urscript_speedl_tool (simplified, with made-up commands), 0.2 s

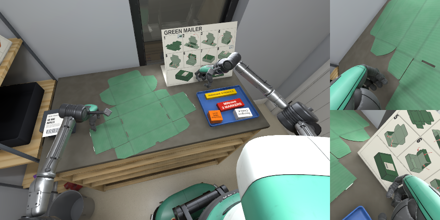R 211 621 582, -3 99 -10, -58 7 81, 20, tips 17 23 106, 17 71 107, 6 44 75, -10 40 66, -21 39 60. L -322 629 341, -12 98 -15, 14 -14 -98, 58, tips 15 -10 124, 21 -83 126, 4 -84 125, -12 -85 122, -27 -87 110. Base. Camera 679, 1 84 55, 100 -1 0

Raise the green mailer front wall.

right: speedl(in_tool([0.212, 0.104, 0.037, 0.13, -0.06, -0.13]), a=5)
right: rq_move(201)
right: set_thumb([0.000, 0.000, 0.000])
right: set_index([0.000, 0.000, 0.000])
right: set_middle([0.000, 0.000, 0.000])
right: set_ring([0.000, 0.000, 0.000])
right: set_little([0.000, 0.000, 0.000])
left: speedl(in_tool([0.000, 0.000, 0.000, 0.00, 0.00, 0.00]), a=5)
left: rq_move(99)
left: set_thumb([0.000, 0.000, 0.000])
left: set_index([0.000, 0.000, 0.000])
left: set_middle([0.000, 0.000, 0.000])
left: set_ring([0.000, 0.000, 0.000])
left: set_little([0.000, 0.000, 0.000])
set_base([0.000, 0.000, 0.00])
